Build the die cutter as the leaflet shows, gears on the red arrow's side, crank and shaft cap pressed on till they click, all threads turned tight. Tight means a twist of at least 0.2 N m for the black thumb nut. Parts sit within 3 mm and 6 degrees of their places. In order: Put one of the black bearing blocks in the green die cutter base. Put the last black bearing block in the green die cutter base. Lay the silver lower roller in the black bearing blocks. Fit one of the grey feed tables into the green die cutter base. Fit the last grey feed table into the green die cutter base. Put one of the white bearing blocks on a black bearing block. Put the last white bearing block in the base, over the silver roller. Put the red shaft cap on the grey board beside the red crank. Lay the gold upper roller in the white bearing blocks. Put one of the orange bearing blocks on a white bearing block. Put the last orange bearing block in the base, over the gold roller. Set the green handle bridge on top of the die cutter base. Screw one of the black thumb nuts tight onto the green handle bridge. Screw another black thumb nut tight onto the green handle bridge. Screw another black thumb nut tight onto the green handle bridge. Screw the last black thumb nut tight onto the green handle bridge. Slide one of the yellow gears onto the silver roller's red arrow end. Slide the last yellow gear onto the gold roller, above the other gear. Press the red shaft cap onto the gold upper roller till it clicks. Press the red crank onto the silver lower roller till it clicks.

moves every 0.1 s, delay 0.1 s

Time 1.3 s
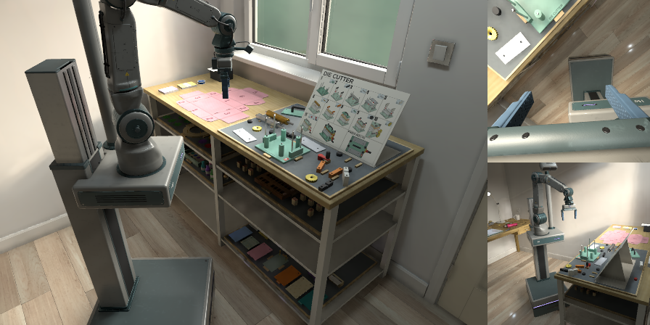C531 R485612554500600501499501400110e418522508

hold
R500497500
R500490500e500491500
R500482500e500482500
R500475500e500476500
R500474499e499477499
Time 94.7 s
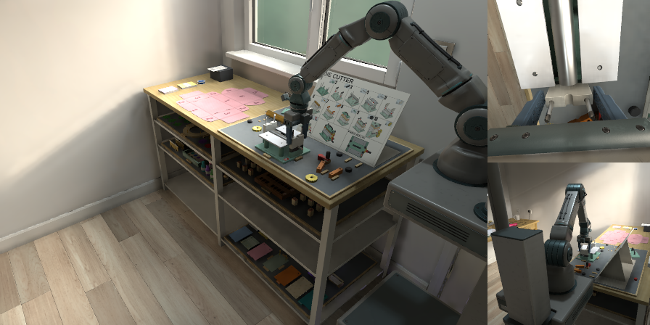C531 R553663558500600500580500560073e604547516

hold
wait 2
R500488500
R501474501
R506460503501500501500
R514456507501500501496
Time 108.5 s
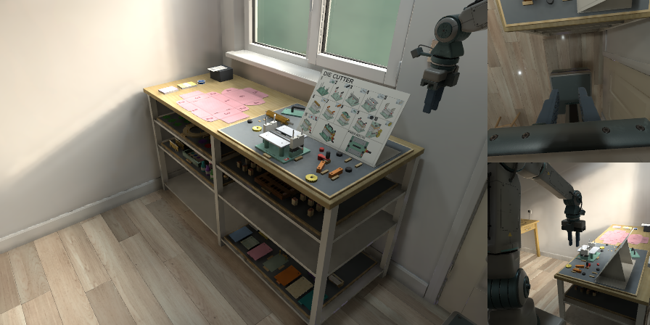C531 R644607493498600500580501560028e683512423

B450500500
B458500500
B467500500
B477500500
B488500500
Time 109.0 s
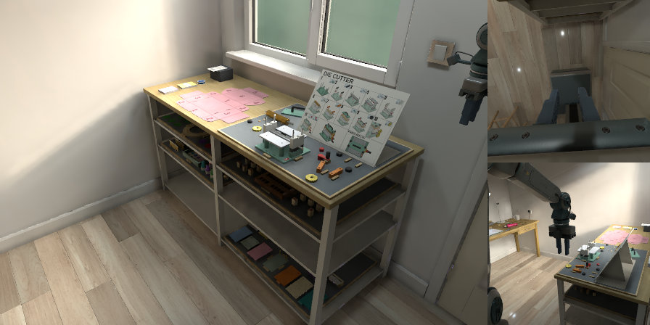C531 R659607473498600500580501560028e698512404

B498500503
B505500510
B510500522
B513500535
R499500499 B517501547
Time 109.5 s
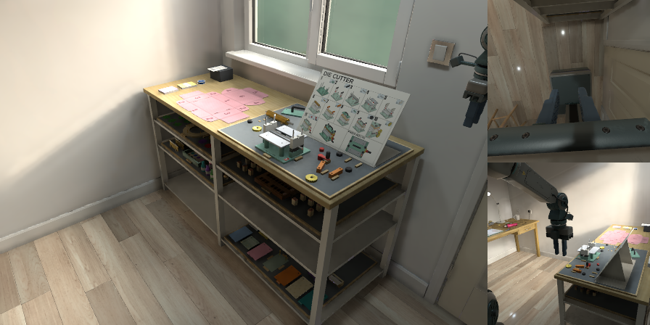C531 R657607471498600500578501562028e698512402

B521501556
B525502564
B528502569
B530502576
B531502580
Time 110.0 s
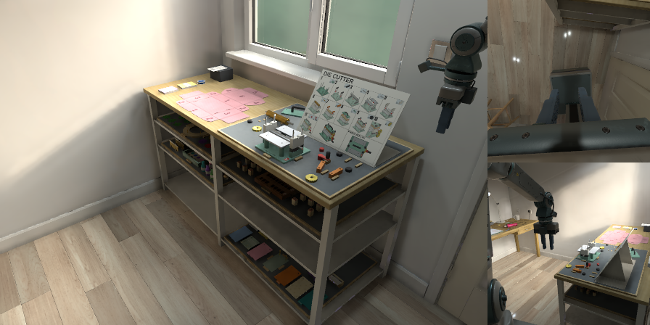C531 R632607462498600500564501577028e686512403

B532503584
R500500499 B533503586
B534503585
B533503582
B531503579
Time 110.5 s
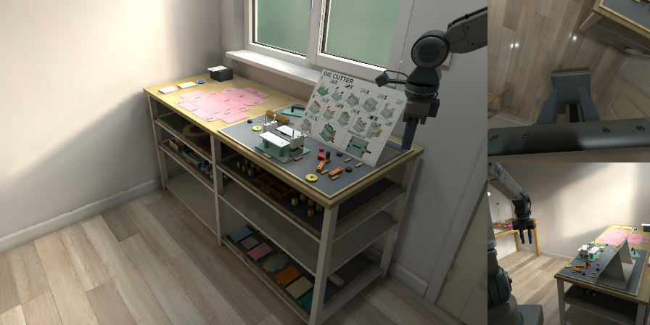C531 R599607440499600499539501592028e668512400

B529502574
B527502566
B524502559
B520502552
B516501541
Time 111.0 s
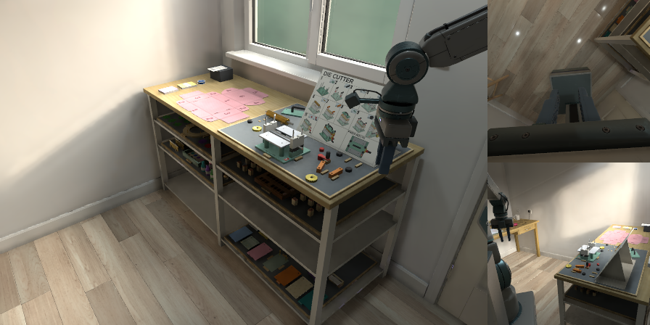C531 R577607414499600499515501599028e653512393

R500500501 B512501530
R500500502 B508501519
hold
R501499501 B503501502
B507501500
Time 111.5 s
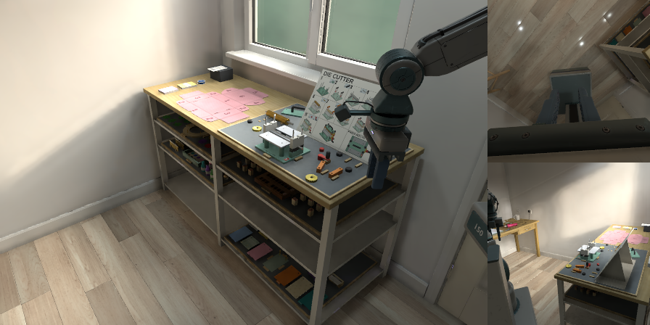C531 R570607403499600499505501600028e648512389

B514501501
B520501500
B527501498
B532501497
B538500496
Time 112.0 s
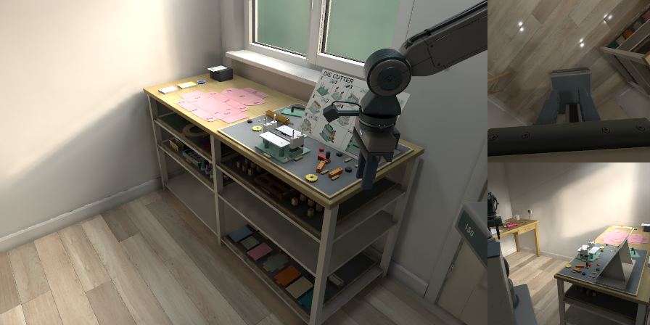C531 R563607403499600499504501600028e641512389

B543500495
B548500495
B553500497
B557500497
B561500497
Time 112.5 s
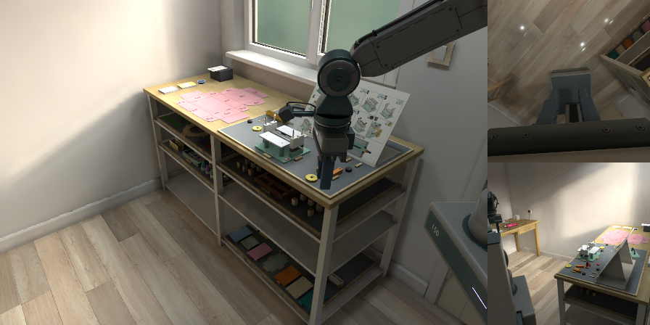C531 R540607403499600499504501600028e618512389

B565499497
B569499497
B572499498
B574499500
B576499500
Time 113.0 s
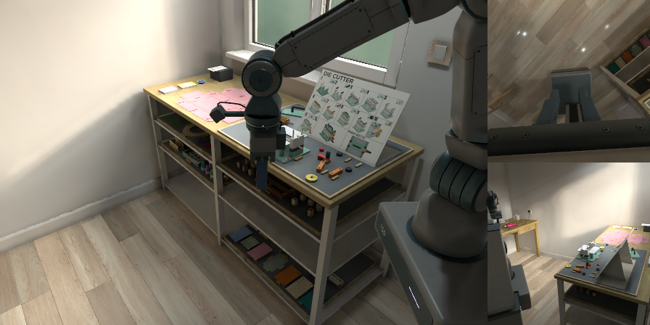C531 R507607404499600499504501600028e585512390

B577499501
B578499502
B579499502
B580500503
B580500503
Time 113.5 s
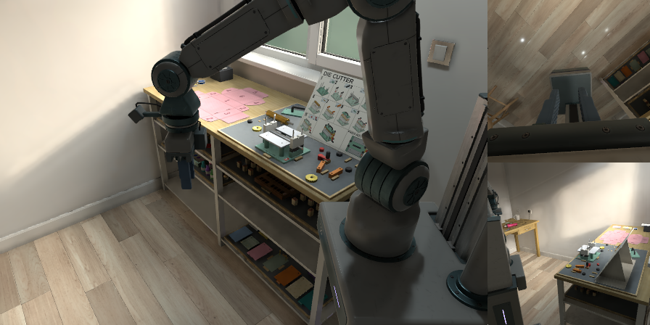C531 R467607405499600499504501600028e546512391

B579500503
B577500501
B575500502
B573500502
B571500502
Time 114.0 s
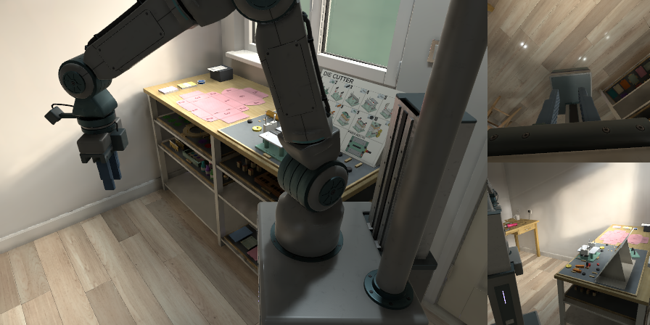C531 R427607406499600499504501600028e506512392

B568500501
B565500501
B561500501
B557500501
B552500501
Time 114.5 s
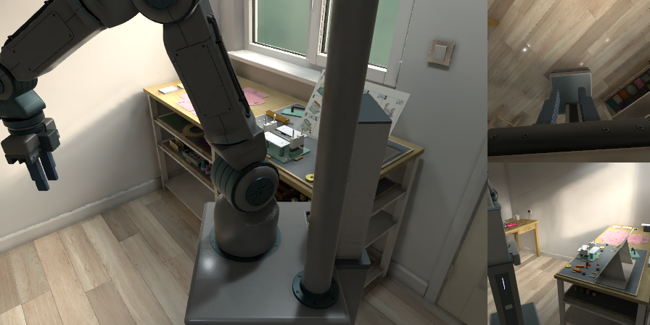C531 R393607406499600499503501600028e472512393

B547500501
B542500501
B537500501
B531500501
B525500500
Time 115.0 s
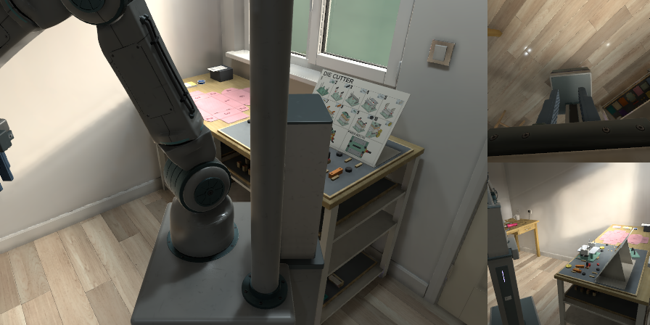C531 R370607406499600499503501600028e449512393

B519500500
B513500500
B507500500
B503500499
B502500496
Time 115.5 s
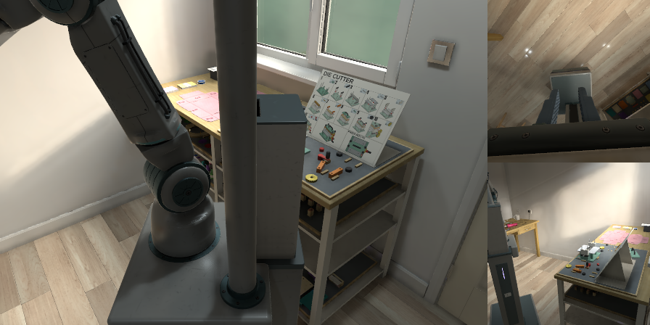C531 R361607406499600499503501600028e440512393

B504500491
B507500485
B509500479
B511499475
R500500501 B513499470
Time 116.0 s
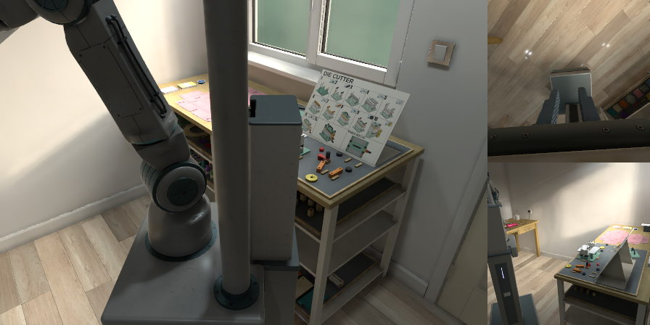C531 R359607410499600499506501600028e437512394

B516499466
B518499462
B520499458
B521499453
B523499449
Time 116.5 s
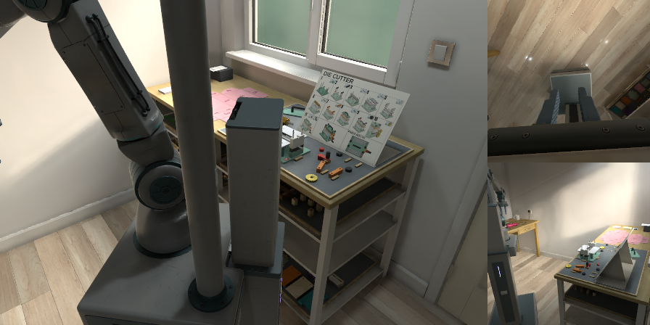C531 R353607424499600499517501599028e428512401

B525498444
R500500501 B527498441
B529498437
B531498436
B532498431
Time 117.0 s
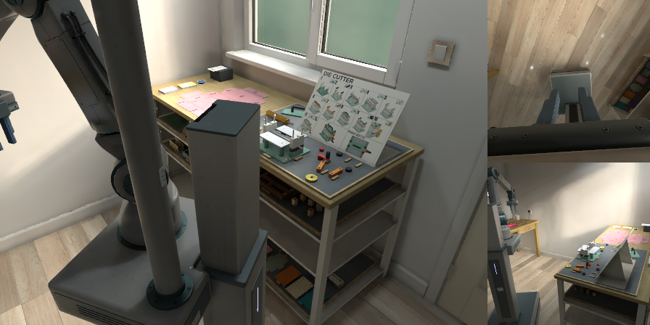C531 R347607453499600499538501593028e416512413

B534497427
B535497423
B536497421
B537497420
R501500500 B538497417
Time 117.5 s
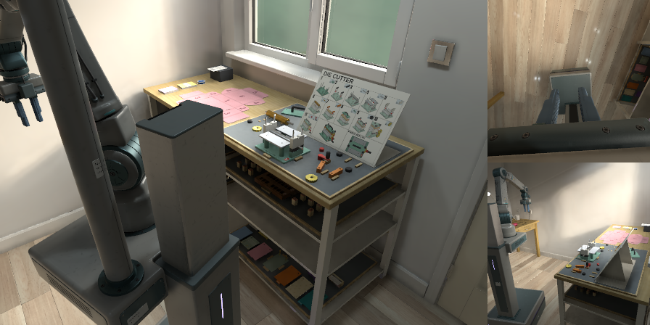C531 R348607489499600500561501579028e404512432

R501500501500501500500 B539496414
B540496412
B541496412
B541496412
B542496410
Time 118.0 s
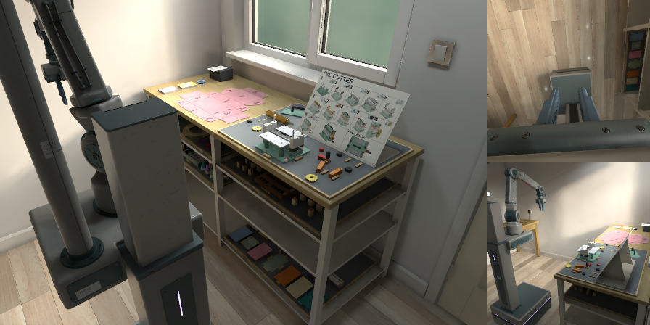C531 R361607528499600500583501556028e397512457

B542496408
B542496409
B542496408
B542495408
B542495408
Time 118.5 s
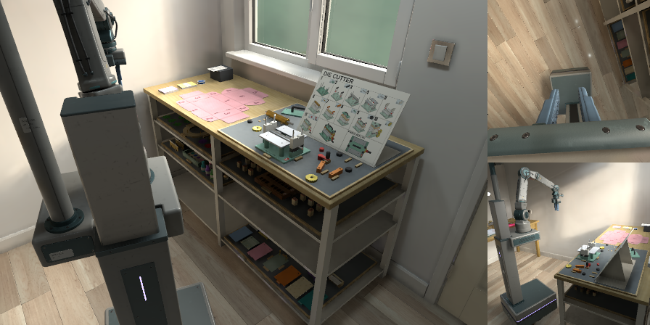C531 R387607564499600500596501527028e398512485

B541495409
B541496413
B541496414
R500500500 B540496415
B539496415
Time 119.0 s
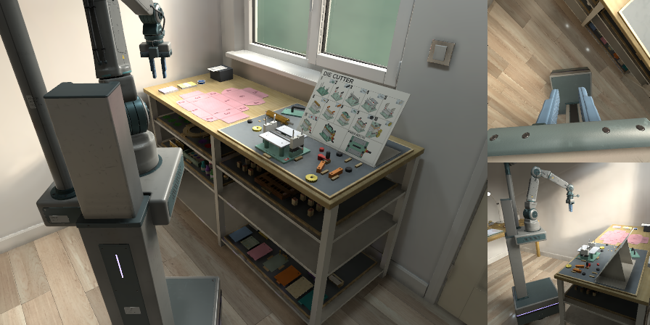C531 R423607589499600501600501494028e408512511

B538496418
B537496422
B536496425
B535497428
B533497432
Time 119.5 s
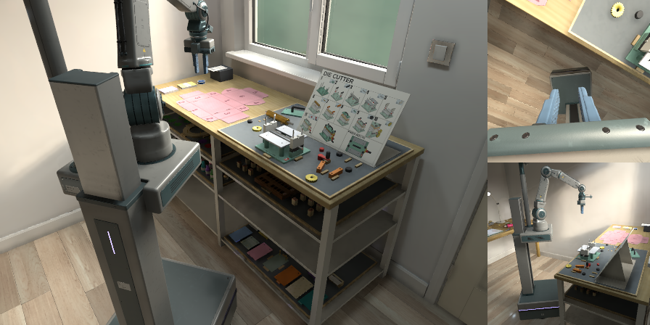C531 R463607601499600501593501464028e425512531

B532497435
B530497438
R500500500 B529498443
B527498447
B526498450
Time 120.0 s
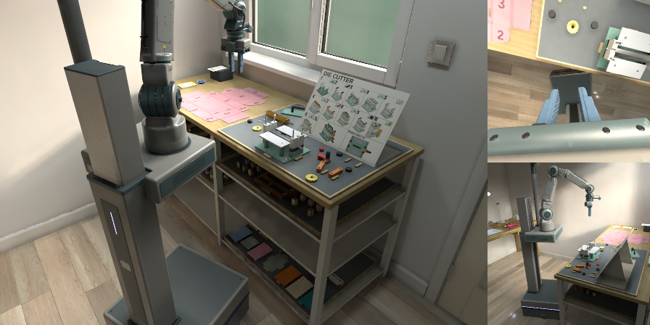C531 R494607602499600501583501444028e442512543

B524498453
B522498458
B519499463
R499500500500499500500 B517499466
B515499469
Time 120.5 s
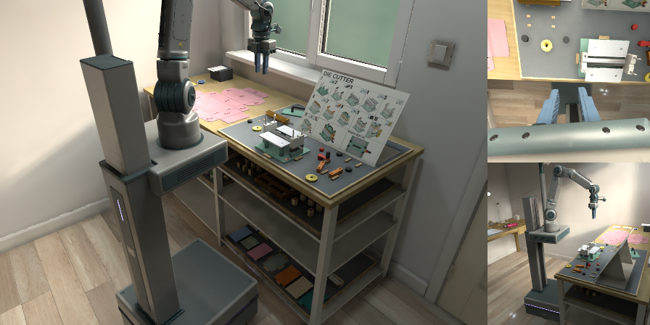C531 R521607597500600501570501428028e457512549

B514499471
B512499477
B509499481
B507499485
R499499500 B505499488
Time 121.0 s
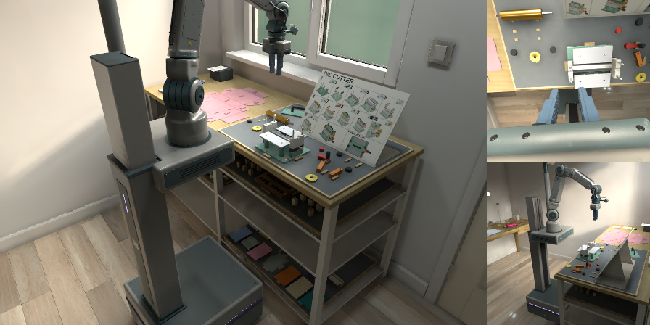C531 R534607593500600501563501422028e466512552

B503499492
B503499497
B508499498
B514499499
B513499502
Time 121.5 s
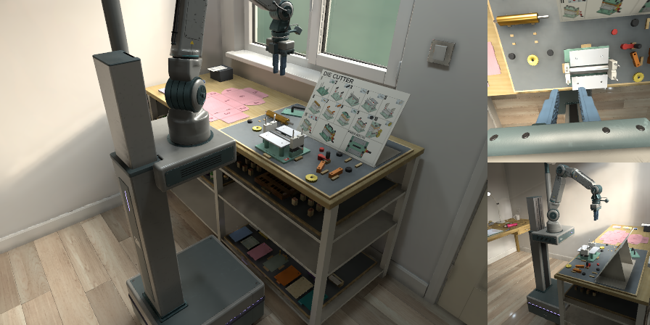C531 R537607592500600502561501421028e468512553

hold
hold
hold
hold
hold
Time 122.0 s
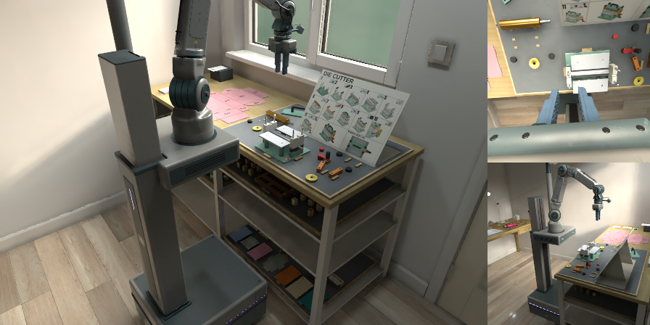C531 R539607595500600502562501421028e471512555

hold
hold
hold
hold
hold
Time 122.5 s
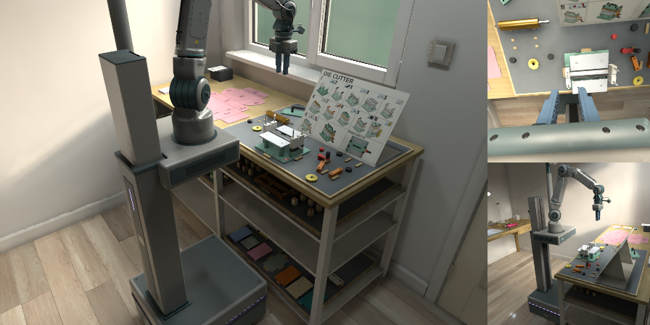C531 R540607594500600501561501421028e471512555

R501507507500494500500 B500500500
R502516515500486500504
R503528526500478500500
R503535532500472500503
R503540537500467500500
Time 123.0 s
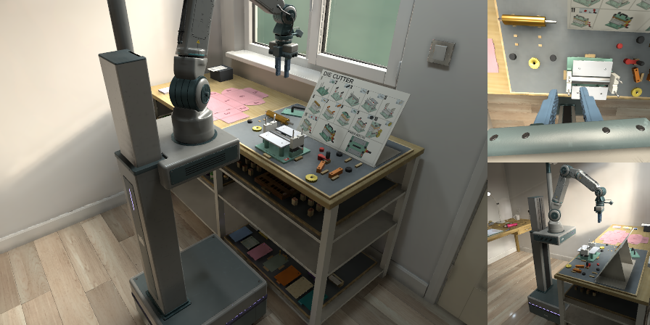C531 R541613600500600501574501432032e474514560

R504541539500465500503
R504542540500465500500
R504543540500465500504
R503543540501464500500
R504543540501464500500e521531531
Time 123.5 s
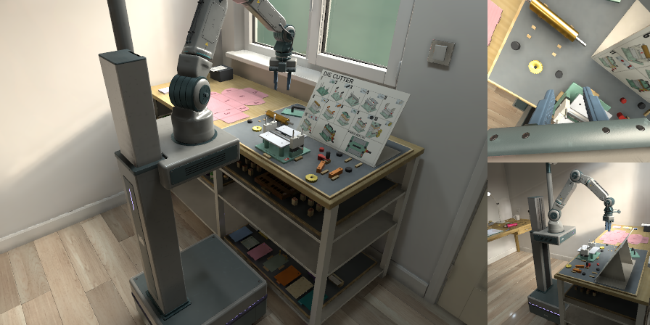C531 R543634620499600500599501486042e485525578

R504543539501465500500
R503544538500467500505
R503543534501470500500
R503541529501474500500
R502534521501481499500
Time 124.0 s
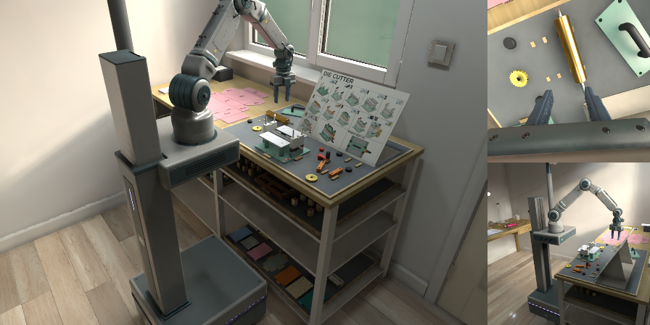C531 R546654637499600500592501539047e497543592

R501526513500489499500
R500514505501495500500
hold
hold
hold
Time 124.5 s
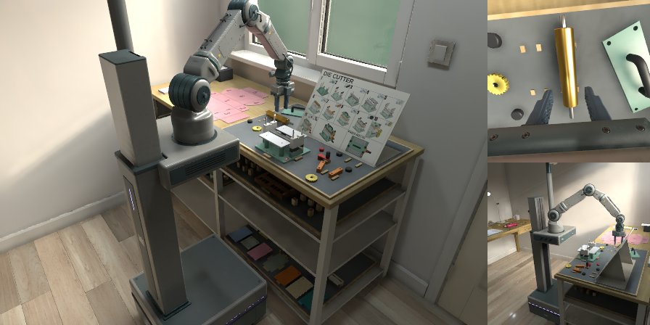C531 R547667645499600501580500561047e502551597

hold
R496509505
R492520509
R490529512
R492530510500500499500
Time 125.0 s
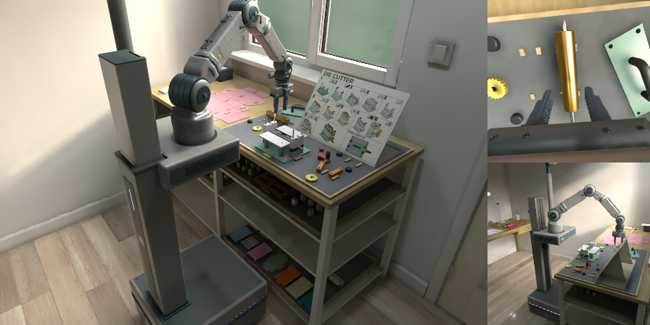C531 R546671647499600501580500560047e502554599

R495523505
R498514501
R500506500
hold
hold
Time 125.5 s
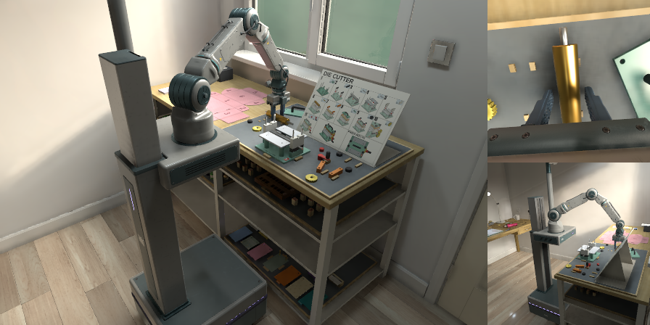C531 R544680649500600501580500560047e502561603

R500500500500500500460
R500500500500500500460
R500500500500500500461
hold
hold
hold
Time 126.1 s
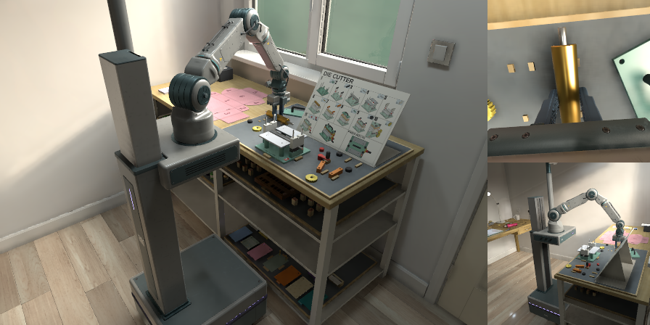C531 R544681650500600501580499560031e502561603

R500488499
R500476497
R501464488e492472487
R500462474e492466481
R501466461e495462474
R502472451e498464470
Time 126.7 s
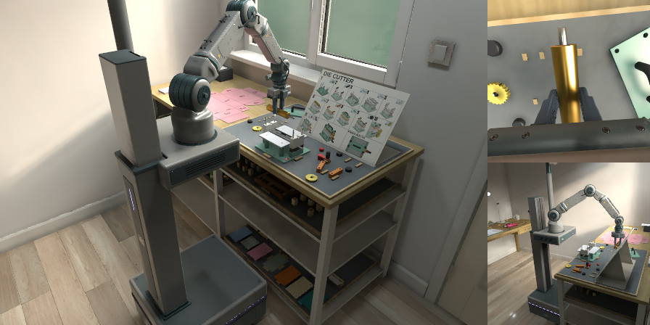C531 R543669645500600501580499561031e500551598

R502477447
R501478447
R501478447
R501478447
R501478448
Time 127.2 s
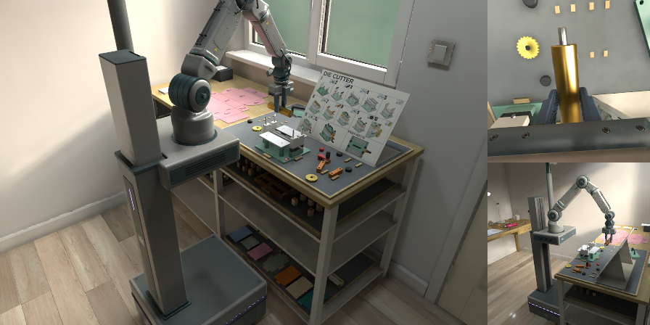C531 R543658619500600501580499560031e498534581

R501479448
R502479447
R502479447
R502479447
R501482448
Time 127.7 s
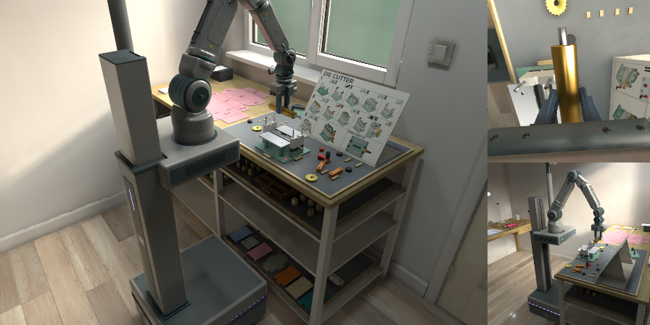C531 R542649595500600501580499560031e494522563

R501499455
R501516465e509503496
R500526481499499501500e517509507
R500523493
R499514499
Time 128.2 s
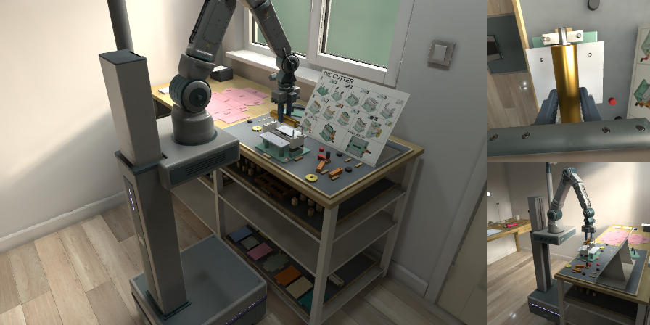C531 R542650572500600501580499561031e495519556

hold
hold
hold
hold
R500506500499500499500
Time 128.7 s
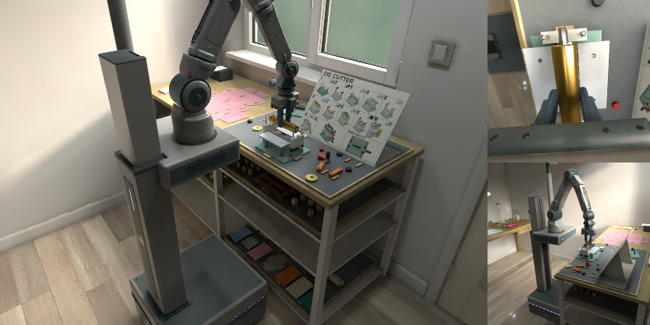C531 R542654572500600501579500561031e498521557

R499512501498501498500
R499515501498501498500
R500513500499500499500
hold
R500503499500500500510
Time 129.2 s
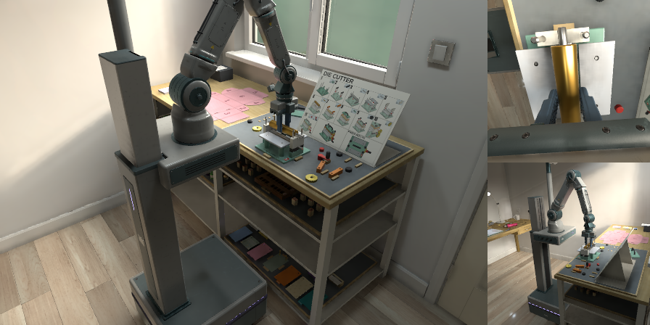C531 R542660572502600498580500561031e501524561

R500500500500500499509
hold
R500500500
hold
hold
R500489500
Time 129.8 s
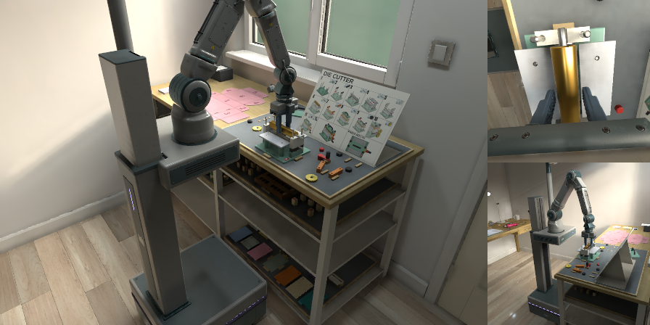C531 R542660572502600499580499561040e501524561

R501478499500501501500
R506468495500506500500
R514467489500512500497
R526476480500522500500
R537489472501531501500
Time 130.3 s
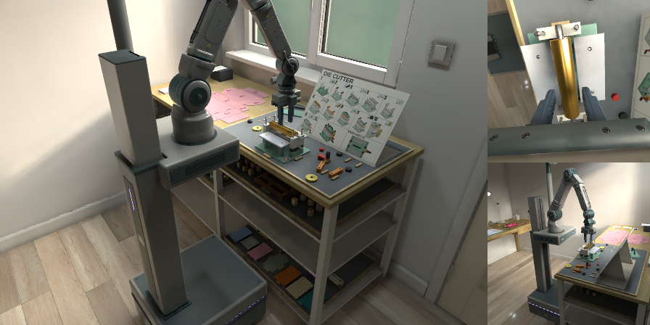C531 R543651571502600499583499556040e495519556

R543500467501536501500
R544504467501537500496
R542508468500537500500
R541513469500536500500e531522505
R538523471501532500500e534526505
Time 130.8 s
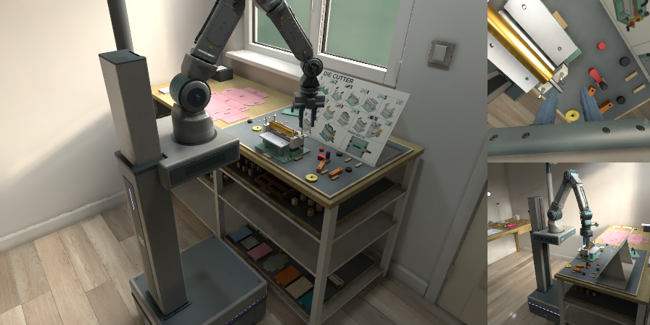C531 R563648554500600500600500497033e505524554

R533531475501527499500
R523539482500520500500
R516542488500514500500
R508537494
R503526498500503499500
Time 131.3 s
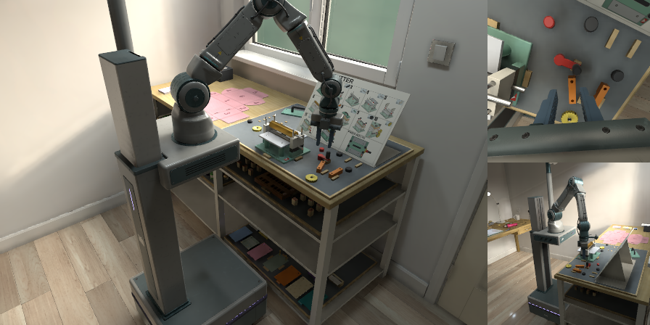C531 R578664542499600501589501455033e523539555

R500513500
R499505501
hold
hold
hold
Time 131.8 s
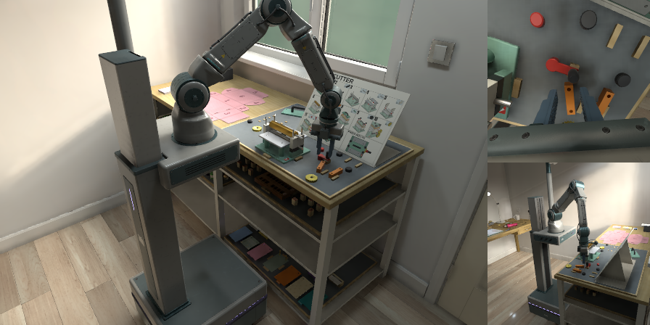C531 R579671542500600501588500453033e527543555

R500508499
R500516499
R500522499
R500521500
R500517500
R500510500
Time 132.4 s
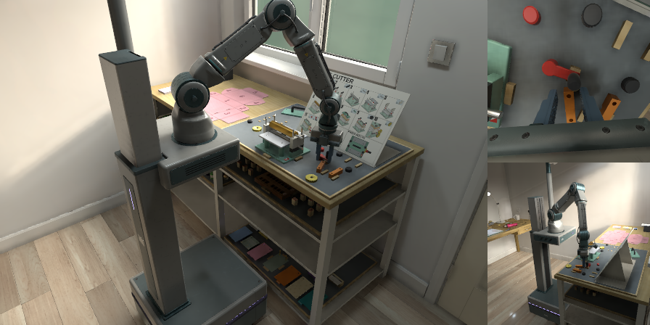C531 R579679541500600501588500453033e531548554

R500504500
hold
hold
R500500500500500500467
hold
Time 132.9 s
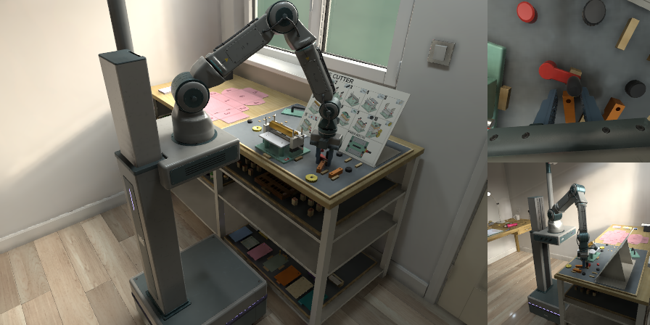C531 R579681541500600501588500453033e532550553

hold
hold
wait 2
R499490501500501500500
R497479503500502500500
R491468509500505500500
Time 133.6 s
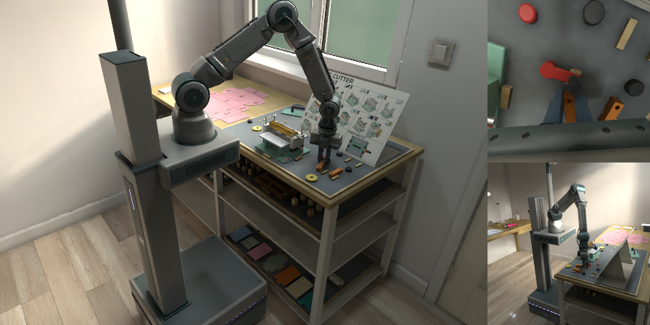C531 R579679542500600501588500452015e532549554

R484463514500509500500e472474515
R480460519500512500500
R478459521500513501500
R477459521500514501500
R477459521500514500500
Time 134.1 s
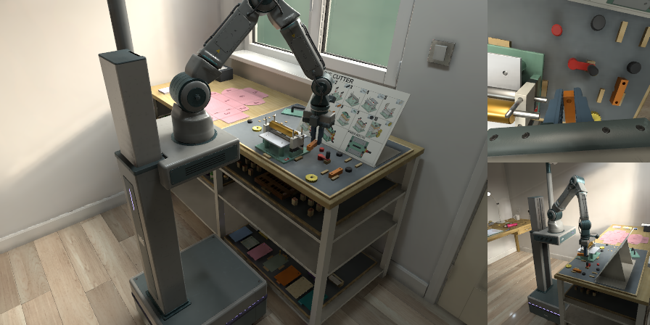C531 R570660550500600501578501437015e517536560

R477462521500514500500
R479468521500513500500
R484483516500510501500
R489496511500507501500
R494502505
